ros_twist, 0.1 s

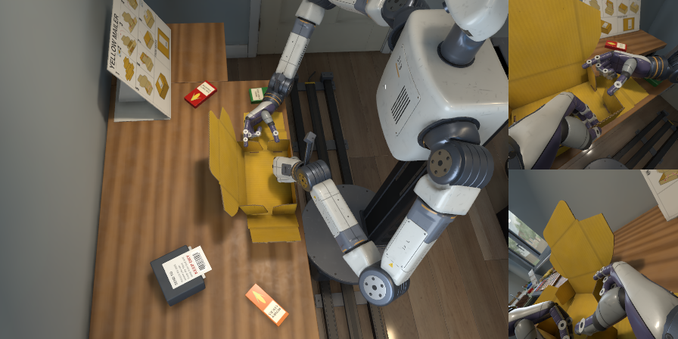R 428 -107 81, -10 98 -18, 99 9 -4, 59, tips 15 -4 125, 17 96 126, 6 44 75, -10 40 66, -21 39 60. L 337 -43 55, -36 -52 -77, -93 26 26, 0, tips 16 -40 123, 19 -53 124, 4 -53 124, -12 -51 121, -28 -52 109. Camera 568 620 1256, -8 -47 -88, -100 8 5

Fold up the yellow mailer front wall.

right_twist: {linear: {x: -0.080, y: 0.024, z: -0.017}, angular: {x: 0.14, y: -0.03, z: -0.39}}
right_gripper: {position: 0.055}
right_thumb: {thumb_x: 0.000, thumb_y: 0.000, thumb_z: 0.000}
right_index: {index_x: 0.000, index_y: 0.000, index_z: 0.000}
right_middle: {middle_x: 0.000, middle_y: 0.000, middle_z: 0.000}
right_ring: {ring_x: 0.000, ring_y: 0.000, ring_z: 0.000}
right_little: {little_x: 0.000, little_y: 0.000, little_z: 0.000}
left_twist: {linear: {x: 0.000, y: 0.000, z: 0.000}, angular: {x: 0.00, y: 0.00, z: 0.00}}
left_gripper: {position: 0.000}
left_thumb: {thumb_x: 0.000, thumb_y: 0.000, thumb_z: 0.000}
left_index: {index_x: 0.000, index_y: 0.000, index_z: 0.000}
left_middle: {middle_x: 0.000, middle_y: 0.000, middle_z: 0.000}
left_ring: {ring_x: 0.000, ring_y: 0.000, ring_z: 0.000}
left_little: {little_x: 0.000, little_y: 0.000, little_z: 0.000}
